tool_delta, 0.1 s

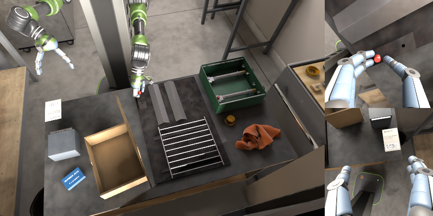R -497 763 662, 10 87 -49, -98 0 -21, 126, tips 0 -75 146, 12 74 147, -12 74 147. L -121 941 648, 0 100 0, -29 0 -96, 20, tips 0 19 145, 12 -18 146, -12 -19 147. Base. Camera 982, 0 86 51, 100 0 0

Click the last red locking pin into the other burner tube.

R500500500500500500500 L500500500500500500492t500495500i500504500m500505500 B500500500
